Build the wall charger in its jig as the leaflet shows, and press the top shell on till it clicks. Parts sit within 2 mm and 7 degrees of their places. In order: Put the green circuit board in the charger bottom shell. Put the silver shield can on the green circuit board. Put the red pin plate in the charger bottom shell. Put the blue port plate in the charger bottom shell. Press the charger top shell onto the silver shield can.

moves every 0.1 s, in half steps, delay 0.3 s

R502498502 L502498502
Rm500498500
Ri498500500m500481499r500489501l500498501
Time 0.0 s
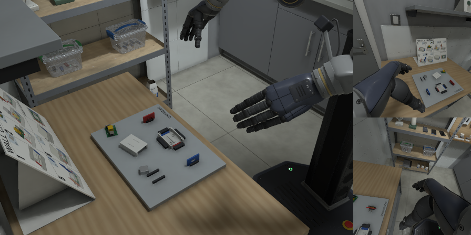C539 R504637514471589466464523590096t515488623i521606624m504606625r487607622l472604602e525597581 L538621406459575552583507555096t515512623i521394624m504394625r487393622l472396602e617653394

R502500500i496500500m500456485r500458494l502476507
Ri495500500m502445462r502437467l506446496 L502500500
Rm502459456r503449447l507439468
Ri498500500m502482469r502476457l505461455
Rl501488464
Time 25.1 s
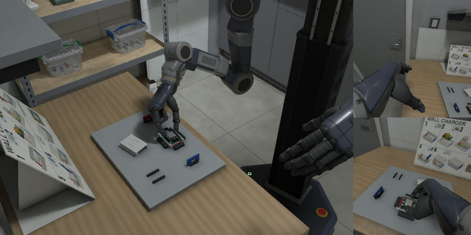C539 R487681457527588460417500444014t515527624i516567625m506544568r490542561l478540555e547683526 L553621376442575532555507583096t515512623i521394624m504394625r487393622l472396602e630653397

R476476535502498502500m500500502r500500502l500500501
R459480556505498503500m500500504
R446488574505498503500e457494524
R439496582505498503500r500499501
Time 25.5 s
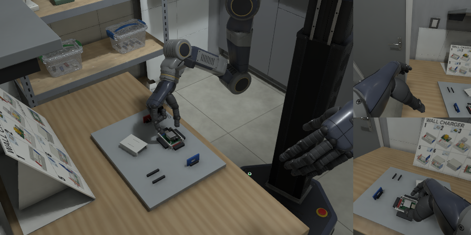C539 R486679458527588460418500443030t515516625i515578626m506544570r490542563l479539559e544683527 L553621376442575532555507583096t515512623i521394624m504394625r487393622l472396602e630653397

R447502570
R462506551502498502500r500499501
R479510530
R491512516502500502500
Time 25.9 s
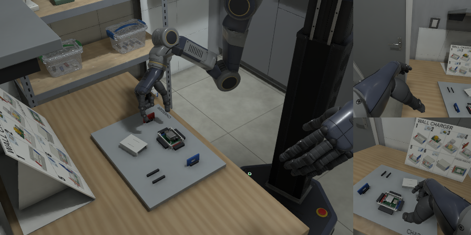C539 R474676473525590464418500442042t515508625i515586625m506544574r490541565l478539559e535682531 L553620376442575532555507583096t515512623i521394624m504394625r487393622l472396602e630653397

R497512507r500500501
R498508502
R500506502
hold
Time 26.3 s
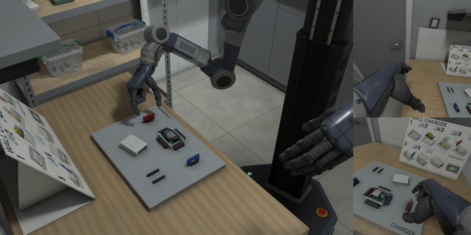C539 R469679480525590465419500442042t515508624i515586625m506544574r490540565l478539559e533681533 L553621376442575532555507583096t515512623i521394624m504394625r487393622l472396602e630653397

hold
hold
R502510500t500504500i500495500
R502520500
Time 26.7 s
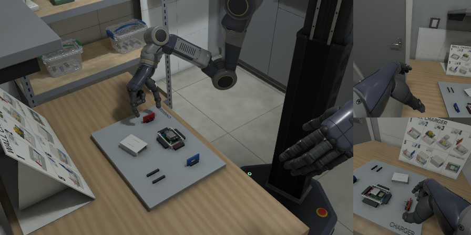C539 R468680480524591466419500442042t515508624i515586625m506544574r490540566l478539559e534682532 L553621376442575532555507583096t515512623i521394624m504394625r487393622l472396602e630653397

R502520500t500504500
R502516502t500504500i500495500
R502512502i501495500
R500508502t500503500i500495500
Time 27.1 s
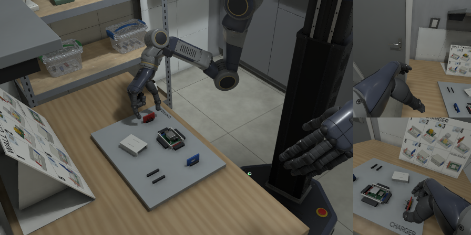C539 R468683480525591466419500442037t515511625i515581625m506544574r490540566l478539559e536682531 L553621376442575532555507583096t515512623i521394624m504394625r487393622l472396602e630653397

Rt500504500i500495500
Rt500504500i500495500
Rt500504500i500495500
Rt500504500i500494500
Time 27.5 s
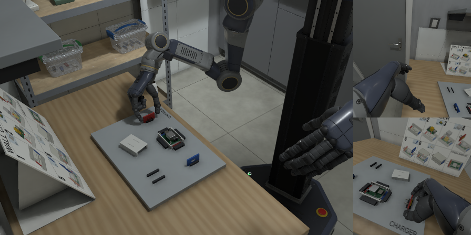C539 R468685480525591466419500442031t515515624i515576625m506544574r490540566l478539559e538682530 L553620376442575532555507583096t515512623i521394624m504394625r487393622l472396602e630653397

Ri500496499
Rt500510498i501490498m500500498r500500498l501500498
R500496502t501517497i502484496m500500497r500500497
R502486502t501518496i502484496m500500497l501500497
R504476497t501518496i502482495m500500497r500500497
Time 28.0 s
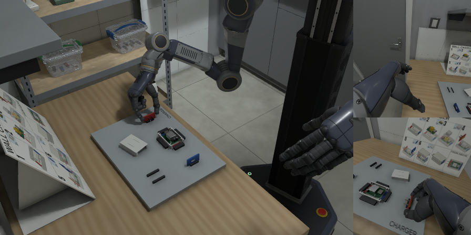C539 R468685480524591466419500442026t515517625i515572626m506544574r490540566l478539559e538682530 L553621376442575532555507583096t515512623i521394624m504394625r487393622l472396602e630653397

R513464483502500498500m500500497r500500497l501500497
R528456463501500496500i502482496m500500497r500500497
R546464439503500495500m500500497r500500497l500500498
R561478418503500493500m500500497r500500497l500500498
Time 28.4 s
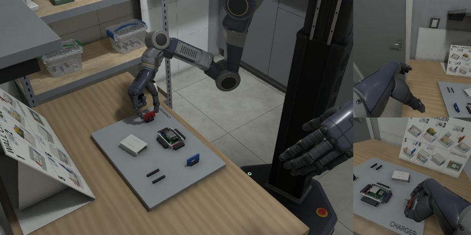C539 R469683480524591466419500442024t515519624i515571625m506544571r490540563l479539557e536682531 L553621376442575532555507583096t515512623i521394624m504394625r487393622l472396602e630653397

R566490411503500493500e485498495
R564500414503500493500m500500497r500501498l500501498
R553508430503500493500
R540512448
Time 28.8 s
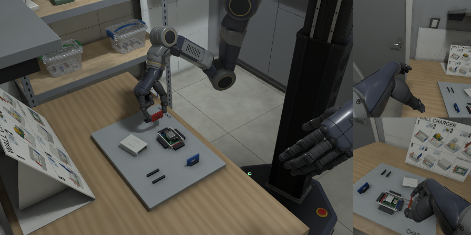C539 R478676467528590468419504442024t515519624i515571625m506544567r490540559l479539554e532681531 L553620376442575532555507583096t515512623i521394624m504394625r487393622l472396602e630653397

R523514470502500498500m500501498r499501499l500501499
R512514488
R504512497
R500510502r500501499l500501500
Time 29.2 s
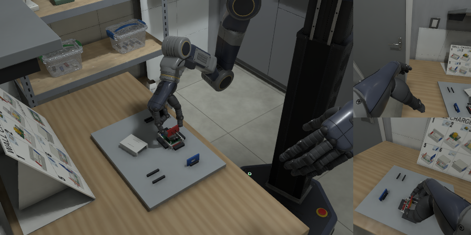C539 R489677451532590470419509442024t515519624i515571625m506544564r490541558l479540552e529681529 L553621376442575532555507583096t515512623i521394624m504394625r487393622l472396602e630653397

R500506502
hold
hold
R500500502
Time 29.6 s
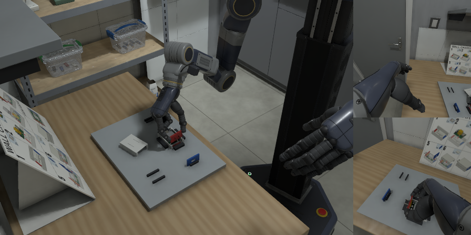C539 R491680449532590470419510442025t515519624i515571625m506545562r490542557l478541551e531681528 L553620376442575532555507583096t515512623i521394624m504394625r487393622l472396602e630653397

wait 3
R502500502500502498500
R502502502
R502504502
R500506502
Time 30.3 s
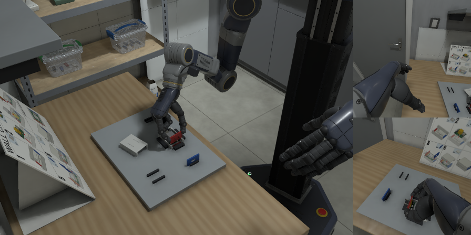C539 R491680449532590470419510442025t515519624i515571625m506545562r490542556l478542551e532682528 L553621376442575532555507583096t515512623i521394624m504394625r487393622l472396602e630653397

R498506502
R498504500
R500504500498502500500
R502506502496502503500
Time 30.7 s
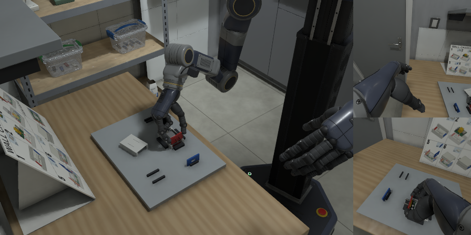C539 R491681449533590470419511443025t515519624i515571625m506545562r490542556l478542551e533682528 L553621376442575532555507583096t515512623i521394624m504394625r487393622l472396602e630653397

R505506503495500507500
R505506505494500509500
R505506505494500511500
R503506506494500509500
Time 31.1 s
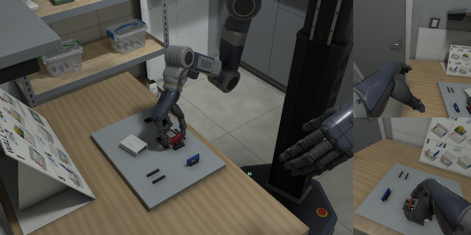C539 R491683449532589469418509443025t515519624i515571625m506545562r490542556l478542551e535682528 L553621376442575532555507583096t515512623i521394624m504394625r487393622l472396602e630653397

R503508504
R502508502498500502500
hold
hold
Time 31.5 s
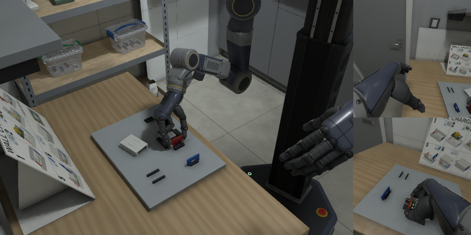C539 R491684450526590465418501443025t515519624i515571625m506545562r490542556l478542551e546683527 L553621376442575532555507583096t515512623i521394624m504394625r487393622l472396602e630653397

Rt501514498i502486497
R500500502t500505499i500495499
R500498502t500499500i500501500
R500496502t500498500i500502500
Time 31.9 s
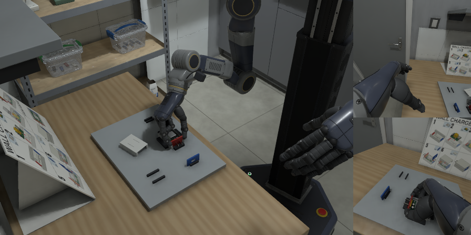C539 R491685450525590464418499443025t515519624i515571625m506545562r490542556l478542551e549683526 L553620376442575532555507583096t515512623i521394624m504394625r487393622l472396602e630653397

R500490502t500497500i500503500
R502480500t500496500i500504500
R510468488t500490500i500512500m500499505r500499502l501498502
R519460472t500493500m500498507r500498506l501498503
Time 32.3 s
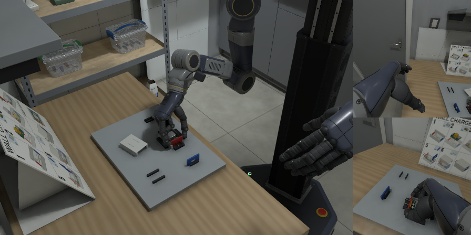C539 R491685450525590464418500443028t515517624i514573625m506545562r490542556l478542551e548683526 L553621376442575532555507583096t515512623i521394624m504394625r487393622l472396602e630653397

R535468447500498498500m500499508r500500505l501498506
R549482431m500500506r500499503l500499505e426490495
R545496435m500500505r500500502e446490491
R534506453m500500503r500500502l500500502e470494489
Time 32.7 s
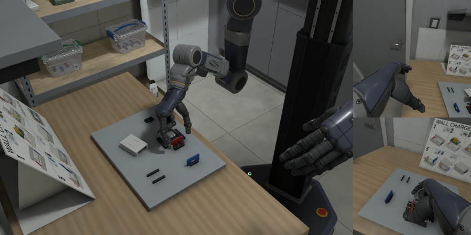C539 R493679446525590464418500443040t515509624i514584626m506544566r490541559l479540553e539683528 L553620376442575532555507583096t515512623i521394624m504394625r487393622l472396602e630653397

R522512474498498500500r500500502
R510514488r500500502l501500502
R504512497r500500502
R500508502r500500502
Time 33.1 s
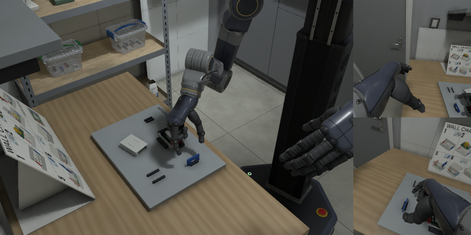C539 R502677433526590465418501442042t515508624i514586625m506543573r490541563l478539558e528681526 L553621376442575532555507583096t515512623i521394624m504394625r487393622l472396602e630653397

R500506502
hold
hold
hold
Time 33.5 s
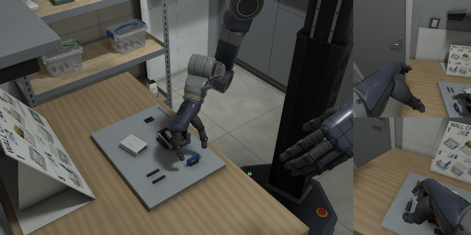C539 R504680431526590464419500441042t515508624i514586625m506543574r490541565l479539560e530681526 L553620376442575532555507583096t515512623i521394624m504394625r487393622l472396602e630653397

R499508504t500505500i500496500
R499518504
R500520502t500505500i500496500
R502516502t500504500i500495500
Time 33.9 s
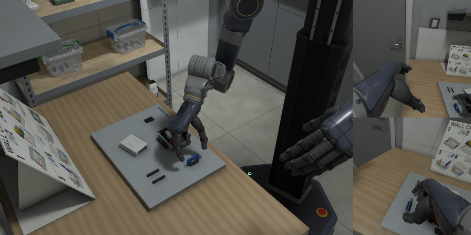C539 R504680431526590464419500441042t515508624i514586625m506543574r490541566l479539560e530682526 L553621376442575532555507583096t515512623i521394624m504394625r487393622l472396602e630653397

R500512502t500504500i500495500
R498508502i500495500
Rt500504500i500494500
Ri500494500
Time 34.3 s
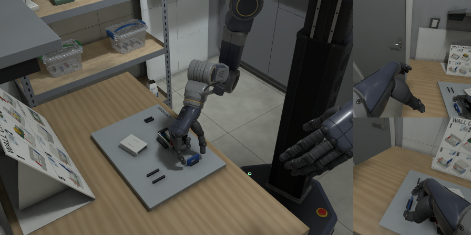C539 R504684431526590464419500441033t515514624i515580626m506543574r490541566l479539560e535682527 L553621376442575532555507583096t515512623i521394624m504394625r487393622l472396602e630653397

Rt500504500i500494500
Rt500499500i500499500
Rt501506500i501493499r500500499l500500499
Rt501513498i502487497m500500497r500500497l500500497
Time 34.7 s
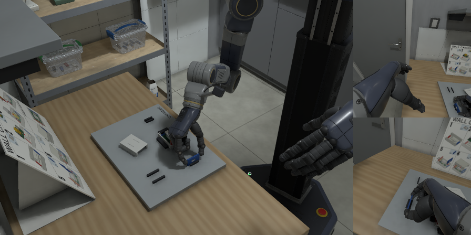C539 R503685431526590464419500442026t515517624i515573626m506543574r490541566l479539560e536682527 L553621376442575532555507583096t515512623i521394624m504394625r487393622l472396602e630653397

R500498502t501518497i502483496
R502488502m500500497r500500497l501500497
R499474506t501518496i502482496m500500497r500500497l501501497
R487462520502500498500m500500497
R473458541503500495500m500500497r500500497l500500498
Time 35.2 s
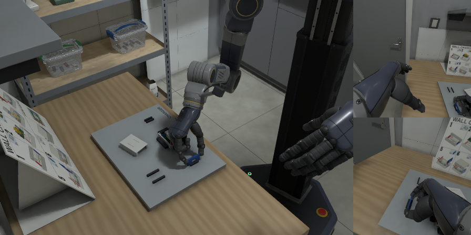C539 R503685431526590464419500442024t515519624i515572625m506543571r490541563l479539558e536682527 L553621376442575532555507583096t515512623i521394624m504394625r487393622l472396602e630653397

R455466565505500495500m500500497l500500498
R444478583505500495500m500500497r500501497l500500498
R439490592505500495500e498498521
R439500592505500495500m500501497r500501498l500501498
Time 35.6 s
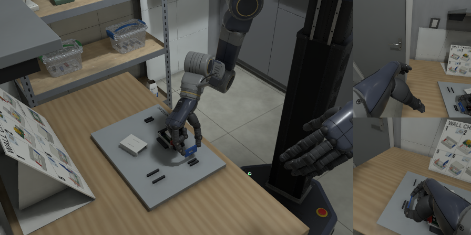C539 R500678436527590465419502442024t515519624i515572625m506543568r490541560l479540555e530681526 L553621376442575532555507583096t515512623i521394624m504394625r487393622l472396602e630653397

R448506576505500495500
R463510555505500495500
R479514532m500501499r499501499l500501499
R491516516502500498500
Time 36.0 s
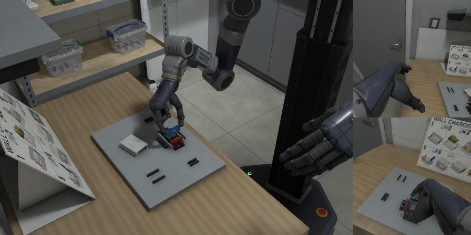C539 R488676454530590468419507442024t515519624i515572625m506544565r490541557l479540552e530681530 L553620376442575532555507583096t515512623i521394624m504394625r487393622l472396602e630653397

R497512507
R498508502
R500506502
R502504502
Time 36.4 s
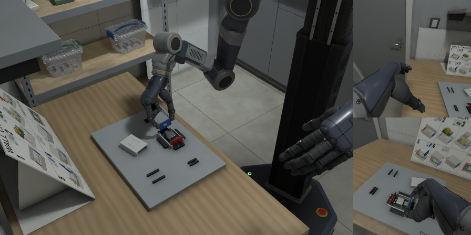C539 R482678462533590470419511442024t515519624i515572625m506545563r490542556l478541551e531681531 L553621376442575532555507583096t515512623i521394624m504394625r487393622l472396602e630653397

hold
hold
hold
R500500500
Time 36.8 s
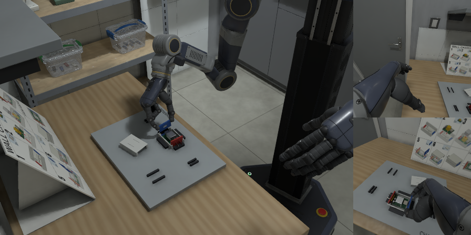C539 R482680463533590470419511442025t515519624i515572625m506545563r490542556l478542551e532682531 L553621376442575532555507583096t515512623i521394624m504394625r487393622l472396602e630653397

R500502500500502502500
R500506502
R502508502
R500506500
R498504498
R498504500
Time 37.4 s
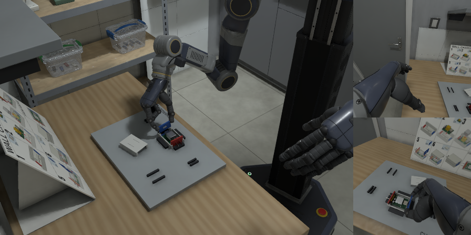C539 R482681462532590470418510443025t515519624i515572625m506545563r490542556l478542551e533682530 L553621376442575532555507583096t515512623i521394624m504394625r487393622l472396602e630653397

R500504502498500502500
R505504503495500507500
R507506505492500510500
R505506505492500510500
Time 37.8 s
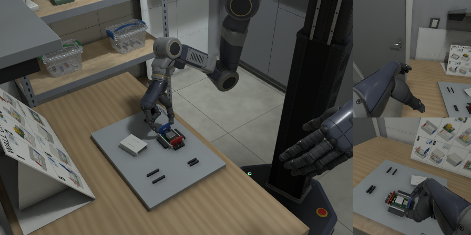C539 R481682462532590471418510443025t515519624i515572625m506545563r490542556l478542551e534682530 L553621376442575532555507583096t515512623i521394624m504394625r487393622l472396602e630653397

R503506506495500509500
R503508504497500507500
R502508502
hold
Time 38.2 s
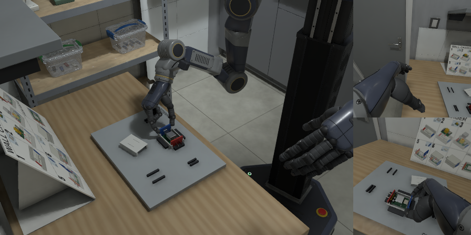C539 R482684463527590466418503443025t515519624i515571625m506545563r490542556l478542551e543683528 L553621376442575532555507583096t515512623i521394624m504394625r487393622l472396602e630653397

R500502502
hold
hold
hold
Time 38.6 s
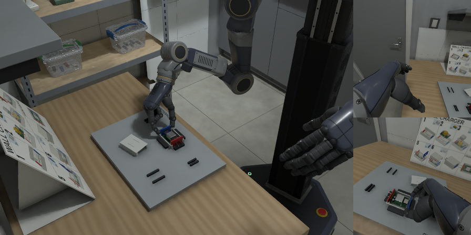C539 R482685463524591465418500443025t515519624i515572625m506545563r490542556l478542551e547683526 L553620376442575532555507583096t515512623i521394624m504394625r487393622l472396602e630653397

Rt502513498i502487497r500501500
R500500502t500505499i500495499r500501500
R500498502t500499500i500501500r500499500
R500496502t500498500i500502500r500499500
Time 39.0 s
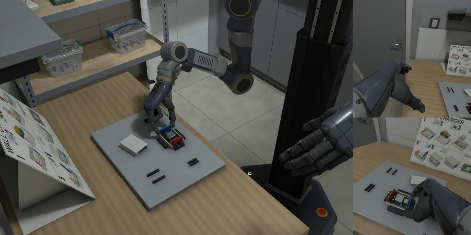C539 R482685463524591465418500443025t515519624i515571625m506545563r490542556l478542551e547683526 L553621376442575532555507583096t515512623i521394624m504394625r487393622l472396602e630653397

R502488502t499497500i500503500
R500478498t500496500i500504500
R480466489498492498500t500489500i500512500m500499505r500500503l500499503
R455462475498484498500t500489500i500514500m500498507r500499504
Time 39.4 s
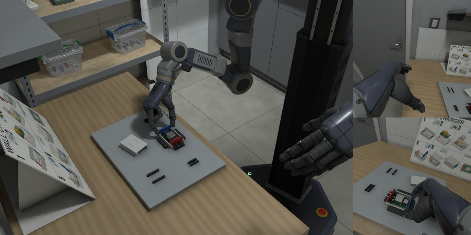C539 R482684463524591465418500443028t515517624i515574626m506545563r490542556l478542551e546683526 L553621376442575532555507583096t515512623i521394624m504394625r487393622l472396602e630653397

R424474461498476498500m500499508r500499507l501498506e354462536
R407490447497474496500m500500506l501499503
R417504454498478498500m500500505r500499504
R441514466496482501500r500500502l500500502
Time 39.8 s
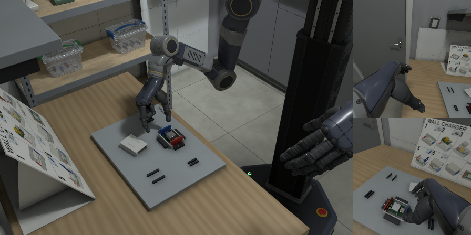C539 R476678459528590467423500436044t515506624i515587626m506544568r490541559l478541553e531681531 L553620376442575532555507583096t515512623i521394624m504394625r487393622l472396602e630653397

R468518481496488501500r500500502
R486520492498494500500r500500502
R496518499l500500502
R500512502
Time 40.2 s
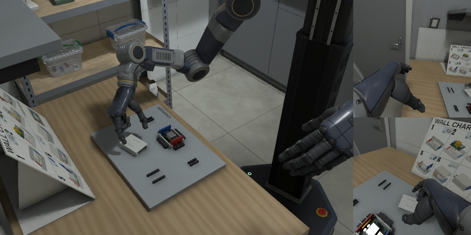C539 R460679450535589471435501424048t515504624i515589626m506543574r490540564l478539557e508672533 L552621376442575532555507583096t515512623i521394624m504394625r487393622l472396602e630653397

R500506502
R502504502
Rl501500500
hold
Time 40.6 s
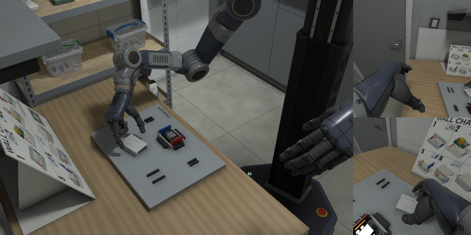C539 R459682449535589471436500423048t515504624i515589626m506543574r490540566l478539559e507672532 L553620376442575532555507583096t515512623i521394624m504394625r487393622l472396602e630653397

hold
R500508502t500506500i500496500
R502518500
R502520500i500496500
R502516502t500505500i500496500
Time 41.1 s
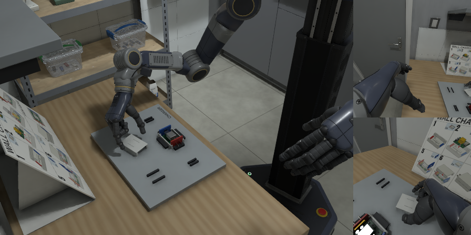C539 R459683449535589471436500423048t515504624i515589626m506543574r490540566l479539559e508672532 L553620376442575532555507583096t515512623i521394624m504394625r487393622l472396602e630653397

R500512502498500500500t500505500i500496500
R500506502i500496500
R500502502t500503500i500495500
Rt500503500i500495500
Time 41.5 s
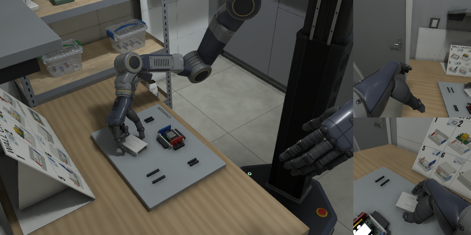C539 R459687449535589471436500423039t515510624i515584626m506543574r490540566l479539559e510673532 L553621376442575532555507583096t515512623i521394624m504394625r487393622l472396602e630653397

Rt500503500i500495500
Rt500504500i500495500
hold
Rt501511499i501489498m500500497r500500497l500500498
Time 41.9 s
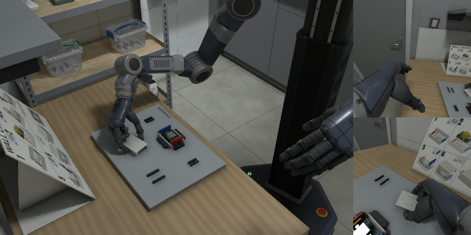C539 R459688449535589470436500423032t515515624i515579626m506543574r490540566l479539559e510674532 L553620376442575532555507583096t515512623i521394624m504394625r487393622l472396602e630653397

R502496502t501518497i502482496
R502488502i502482496m500500497r500500497l501500497
R504478501t501521496i502481496m500500497r500500497
R513462504502504498500m500500497r500500497l501500498
R528450507504510497500t502520496m500500497r500500497l500500498
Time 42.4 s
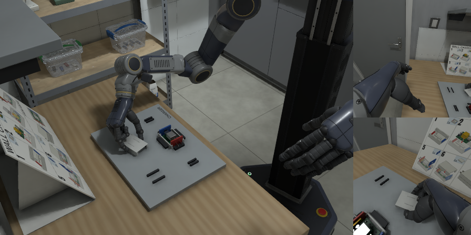C539 R459687449535589470436500423029t515516624i515576625m506543571r490540564l479539558e510674532 L553621376442575532555507583096t515512623i521394624m504394625r487393622l472396602e630653397

R553450515503514495500m500500497r500500497l500500498e514506508
R575462521505516495500
R585478524505518493500m500500497r500501497l500501498
R587494523505518493500
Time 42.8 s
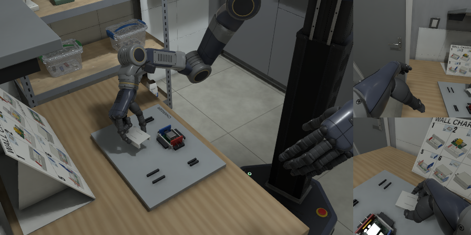C539 R463679450535589470432502427028t515516624i514576625m506544568r490540560l479540555e509673532 L553621376442575532555507583096t515512623i521394624m504394625r487393622l472396602e630653397

R573504520505516493500
R555510515505514495500t501519496m500501498r500501499l500501498
R532514511504510497500
R515516505502504498500
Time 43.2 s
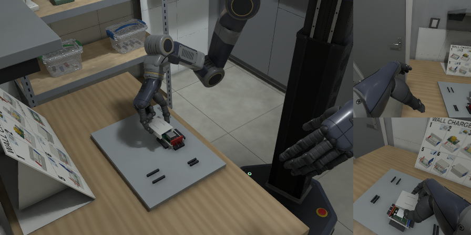C539 R481675455534588468423507437028t515516624i514576625m506544565r490541558l479540553e521678532 L553620376442575532555507583096t515512623i521394624m504394625r487393622l472396602e630653397

R505512503t501520496r499501499
R500508502
R500506502
hold
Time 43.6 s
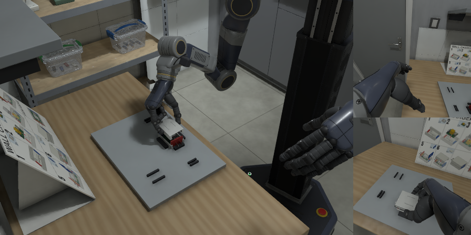C539 R486678456534588467419510442029t515516624i514575625m506545563r490541557l478541551e532681530 L553621376442575532555507583096t515512623i521394624m504394625r487393622l472396602e630653397

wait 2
R500500502
R498502500
R498504500
R500506502
